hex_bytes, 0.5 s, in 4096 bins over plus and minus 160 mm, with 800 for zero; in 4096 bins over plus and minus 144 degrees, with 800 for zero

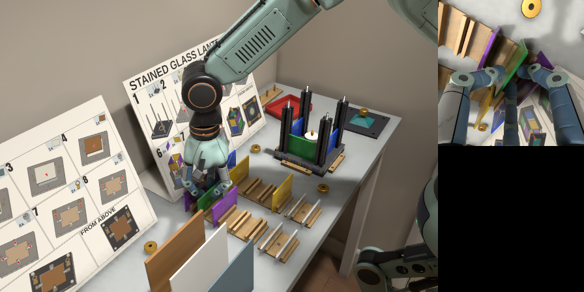R -39 553 612, 0 100 1, -79 0 61, 20, tips 0 -18 147, 15 9 146, -16 9 146. Base. Camera 1396, -2 58 81, 100 3 0

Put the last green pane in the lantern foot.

80180180A800800800ED08008418007CB7E78018347E5801800800800
